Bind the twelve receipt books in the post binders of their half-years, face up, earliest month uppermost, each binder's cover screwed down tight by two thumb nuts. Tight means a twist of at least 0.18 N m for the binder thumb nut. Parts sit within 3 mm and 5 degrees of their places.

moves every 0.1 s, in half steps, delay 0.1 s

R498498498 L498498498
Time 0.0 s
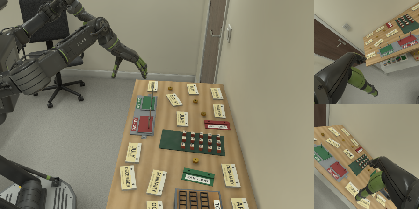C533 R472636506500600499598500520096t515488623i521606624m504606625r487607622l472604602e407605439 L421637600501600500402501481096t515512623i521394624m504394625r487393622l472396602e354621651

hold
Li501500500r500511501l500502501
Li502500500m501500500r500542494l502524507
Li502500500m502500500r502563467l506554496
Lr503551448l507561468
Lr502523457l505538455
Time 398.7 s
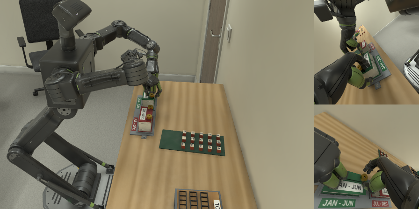C533 R496697571508600498597492476035t513521624i524570625m506571625r490540565l479539558e479635506 L490702601500596472504528596034t516477624i524429626m507428625r490460566l478461560e442654688

R500496494500410500500t502503500l500500501
R500500494500426500500t499507500r500500501e486510421 Lm500496503
R500502496502446500500t498505500 Li500501500m500496503
R500502498502472500500
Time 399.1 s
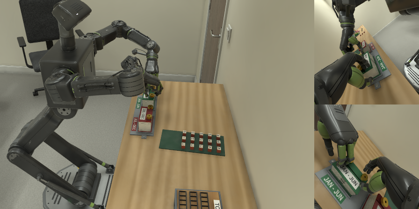C533 R497697571507600502594492534035t516521625i524571625m506571625r490540566l479539559e477636488 L490702601500596472504528596034t516477624i524429625m506429625r490460566l478461560e442654689

Rt499501500
hold
hold
hold
hold
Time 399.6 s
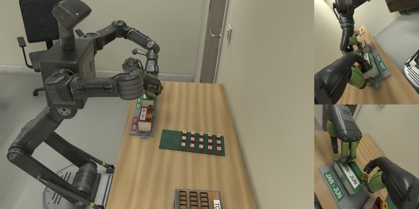C533 R497697571507600503591492541033t515522625i524571625m506571625r490540566l479539559e476637484 L490702601500596472504528596033t516477624i524430626m506429625r490460566l478461560e442654688

R500498496 Lm500496503
R500498494 Li500499500
hold
hold
hold
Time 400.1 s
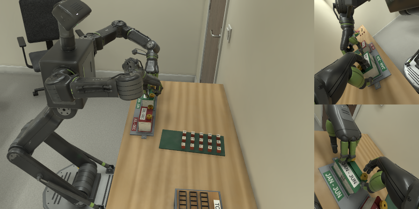C533 R497697570507600503591492541033t515522625i524571625m506571625r490540566l479539559e476637483 L490702601500596472504528596034t516477624i524429626m506429625r490460566l478461560e442654688

R502500500t500509500i500493500m500491500
R502502500500502500500t500512500i500489500m500488500
Rt500504499i500499500m500498499
R500502498500502500500t501512496i499498499m500498498r500500498l500500499 Lm500496502
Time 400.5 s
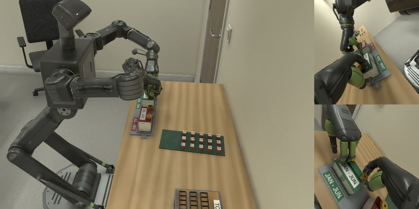C533 R497698571507600503591492540020t514528625i524563625m506562626r490540566l479539559e476637483 L490701601500596472504528596034t516477624i524429626m506429626r490460566l478461560e442654688

R502502498500502500500t503524491i498493497m499493495r500500497l501500497
R502498498500504500500t504532487i498487495m499487494r500500497
R502498500m499490495r500500497l501501497
R504498500500504498500t504532487i499485495m500488495r500500497
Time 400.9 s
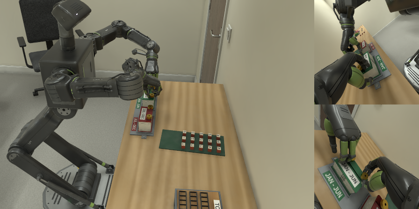C533 R496698570507600503592493538017t515530624i523564624m505561623r490540563l479539557e476637484 L490702601500596472504528596034t516477624i524429626m506429625r490460566l478461560e442654688

R504498500500516498500m500489496r500500497l500500498 Li500501500
R502498500500532500500r500500497l500500498e508492538
R502500500500550500500m500491496l500500498
R502500500500564498500r500501497l500501498
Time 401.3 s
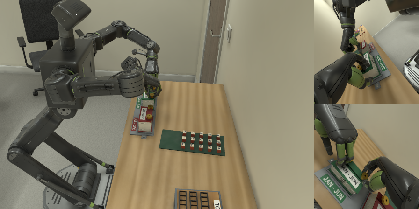C533 R496698570507600502597493523014t511532623i525563624m506559623r490540560l479540554e477637488 L490702600500596473504527596034t516477624i524429626m506429625r490460566l478461560e442654688

R504500500500570498500e510492580
R504498500500572498500t512529487i496486495m500491496l500501498
R504498498498572500500
R504500498500570500500t515530487r500501499l500501499
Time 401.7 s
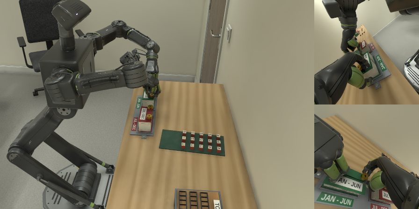C533 R496698571507600498596492474013t508533623i525562624m506560623r490541557l478541552e479636502 L490702601500596472504528596034t516477624i524429626m506428625r490460566l478461560e442654688

R504498498500558498500
R504498496500544498500
R504500496500526500500t515530487r499501499 Li500502499
hold
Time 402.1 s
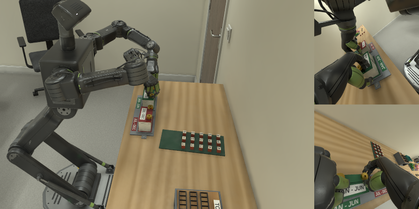C533 R496698571506600495580492441013t509533623i525562624m506559623r490542557l478542551e480639513 L490702601500596472504528596034t516477624i524428626m506428625r490460566l478461560e442654688

hold
R506498496t512524491i497489496m500493497r500501500 Lm500497503
R506496498500498498500t504508498i499496499m500498499r501500500 Li500499501m501498503
R506494498500482498500t500499500i500501500m500501500
R506492496500458500500t500497500i500503500m500503500r500499500e494470468
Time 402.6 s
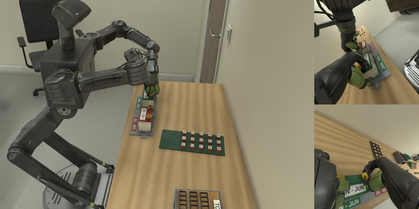C533 R496698571506600495581492442015t509531623i525562625m506560623r490542556l478542551e480639514 L490702601500596472504528596033t516477624i524430625m506429625r490460566l478461560e442654688

R504492496500434500500t500496500i500506500m500505500e493466444
R502494498502416500500t504493500i500508501m500510501r499500503l501498502e492476420
R500496498502406500500t506494500i499505500m500508501r500499504l500499503 Lm500497502
R498496498502406500500t505497500i499502500m500505501r500499508l500498506
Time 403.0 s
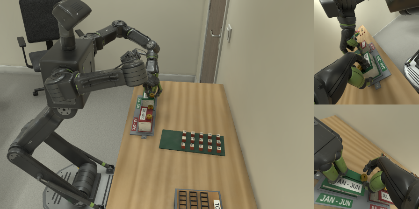C533 R497697571507600499599492489030t511524624i525570625m506568624r490542558l479541552e479634502 L490701601500596472504528596033t516477624i524429626m507429626r490460566l478461560e442654688

R498500498502422500500i499500500r500499506l500499504
R500502498502442500500t501501501m500501501e487510439
R500502498500468500500r500500502l500500502
hold
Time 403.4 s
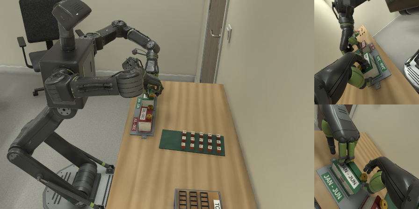C533 R497697570507600503592492539033t514522624i523570625m506571625r490540564l478539557e476635485 L490702600500596472504528596033t516477624i524429626m507429625r490460566l478461560e442654688

Lm500497502
R498498498502500500500r500500501l501500501 Li500500499
R498498498 Li500501499
Rt500507500i500495500m500494500
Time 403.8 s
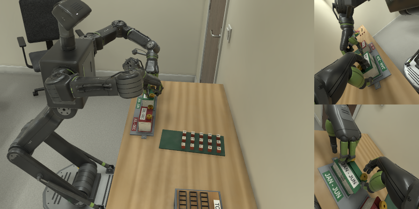C533 R497697571507600503591492541033t515523625i523570625m506571625r490540566l478539559e476635484 L490702601500596472504528596034t516477624i524429625m507429625r490460566l478461560e442654688

R500500498t500511500i500489500m500488500l500500501
R498502500502502500500t500504499i500499500m500499499
R498504500t502513496i499497499m500497498r500500498l500500499
R500504498500504500500t503525491i499493497m499493496r500500497l500500497 Lm499498503
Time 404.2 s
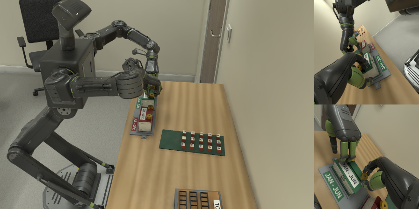C533 R497698571507600504591492540022t514528625i524565625m506565625r490540566l479539560e476636483 L490702601500596472504528596033t516477624i524430625m506429625r490460566l478461560e442654688

R502500498t505532486i498487495m499487494r500500497l501500497
Rt504530487r500500497l501501497
R504498500500502500500t505530487i498485495m500488495r500500497
R504498500500506500500r500500497l500500498 Lm501497502
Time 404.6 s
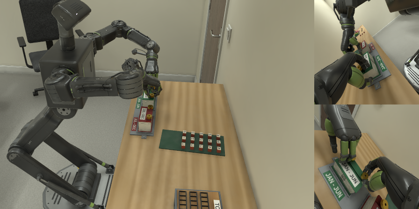C533 R496698570507600503592492539016t513532623i523564624m505562623r490540562l479540556e476636484 L490701600500596472504528596033t516477624i524430625m506429625r490460566l478461560e442654688

R504498500500518500500r500500497l500500498
R502500500500534498500l500500498
R502500500500550498500t507530487r500501497l500501498e511492556
R504500500500564500500 Lm500497502
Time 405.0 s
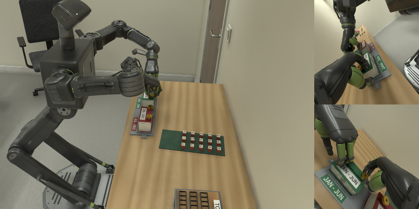C533 R496698570508600502597492523015t510533623i524563624m506561623r490540559l479540553e477636488 L490702600500596472504528596033t516477624i524430625m506429625r490460566l478461560e442654688

R504500498500570500500t511529488l500501498
R504500498500572500500t513529488r500501499e508500578
R504500498498572500500
R504500496498570500500t514530487r499501499
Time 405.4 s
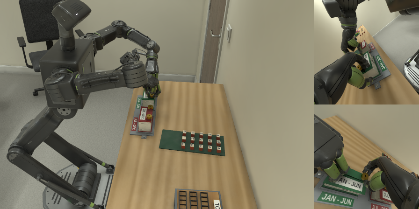C533 R496698571507600499596493474014t508533623i524562624m506561623r490541557l478541551e479635502 L490702601500596472504528596034t516477624i524430625m506428625r490460566l478461560e442654688

R504500496500560500500
R504500496500546500500
R504500496498526498500t515530487i497486495r500501499 Lm501499502
hold
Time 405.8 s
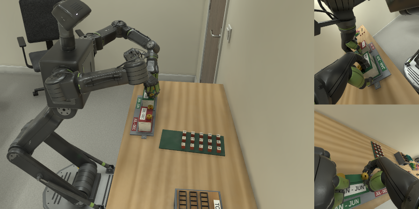C533 R496698571506600496580493441014t509532623i524562624m506560623r490542556l478541551e480638513 L490702601500596472504528596034t516477624i524430625m506428625r490460566l478461560e442654688

R504500496500504500500
Rt516531487m500491496
Rt512524491i497489496m500493497
R504498496t504508498i499496499m500498499
R504498496500498498500t500499500i500501500m500501500
